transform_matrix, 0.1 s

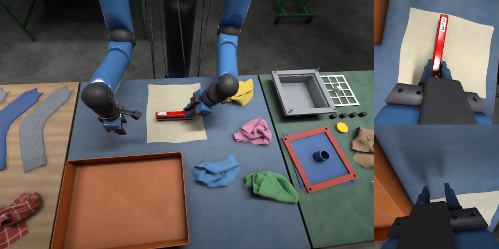R 490 -213 72, 0 0 -100, -100 -8 0, 40. L 412 47 59, 4 -55 -84, -100 -7 0, 21. Base. Camera 738 10 704, -39 5 -92, 0 100 6
right matrix: 0.079 -0.997 -0.001 0.490 -0.997 -0.079 0.004 -0.213 -0.004 0.001 -1.000 0.072; gripper: 0.040
left matrix: 0.059 -0.997 0.038 0.412 -0.835 -0.071 -0.545 0.047 0.547 0.000 -0.837 0.059; gripper: 0.021
base: 0.000 0.000 0.000

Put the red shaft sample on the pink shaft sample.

right matrix: 0.081 -0.997 0.000 0.490 -0.997 -0.081 0.005 -0.213 -0.005 0.000 -1.000 0.072
left matrix: 0.061 -0.997 0.042 0.412 -0.836 -0.074 -0.544 0.047 0.546 -0.002 -0.838 0.058; gripper: 0.000
